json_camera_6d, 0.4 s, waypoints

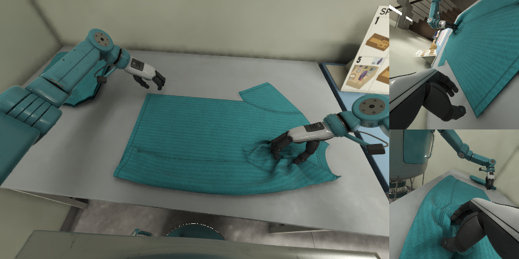R 287 88 503, -17 78 61, -96 -28 10, 46, tips 15 16 124, 21 77 125, 4 77 125. L -167 -174 649, 9 28 95, -99 -6 11, 35, tips 15 -22 124, 21 -72 125, 4 -72 125. Base. Head 3 56. Camera 493, 0 -56 -83
{"right": {"position": [0.287, 0.088, 0.503], "rotation": [-0.245, 0.562, -0.790, -0.955, -0.279, 0.098], "gripper": 0.046, "thumb": [0.015, 0.016, 0.124], "index": [0.021, 0.077, 0.125], "middle": [0.004, 0.077, 0.125]}, "left": {"position": [-0.167, -0.174, 0.649], "rotation": [-0.094, 0.957, -0.274, -0.991, -0.065, 0.113], "gripper": 0.035, "thumb": [0.015, -0.022, 0.124], "index": [0.021, -0.072, 0.125], "middle": [0.004, -0.072, 0.125]}, "base": [0.000, 0.000, 0.000], "head": [0.055, 0.978]}

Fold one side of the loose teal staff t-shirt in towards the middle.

{"right": {"position": [0.285, -0.024, 0.571], "rotation": [-0.289, 0.679, -0.675, -0.952, -0.276, 0.129], "gripper": 0.046, "thumb": [0.014, 0.017, 0.125], "index": [0.021, 0.077, 0.125], "middle": [0.004, 0.076, 0.125]}, "left": {"position": [-0.167, -0.174, 0.649], "rotation": [-0.094, 0.957, -0.275, -0.991, -0.065, 0.114], "gripper": 0.035, "thumb": [0.015, -0.022, 0.124], "index": [0.021, -0.072, 0.125], "middle": [0.005, -0.071, 0.125]}, "base": [0.000, 0.000, 0.000], "head": [0.057, 0.977]}
